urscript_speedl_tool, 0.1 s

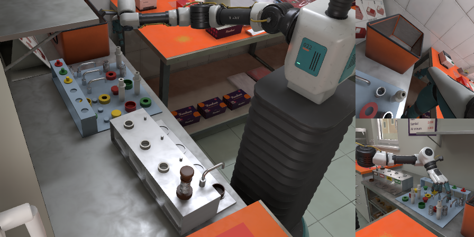R -218 854 1505, 0 100 0, -35 0 94, 96, tips 15 -12 123, 24 105 124, 6 106 125, -10 40 66, -22 39 59. Base. Camera 1834, 5 67 74, 100 -7 0

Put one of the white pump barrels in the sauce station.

speedl(in_tool([-0.003, 0.005, 0.006, 0.00, 0.00, 0.00]), a=5)
rq_move(0)
set_thumb([0.000, 0.000, 0.000])
set_index([0.000, 0.000, 0.000])
set_middle([0.000, 0.000, 0.000])
set_ring([0.000, 0.000, 0.000])
set_little([0.000, 0.000, 0.000])
set_base([0.000, 0.000, 0.00])
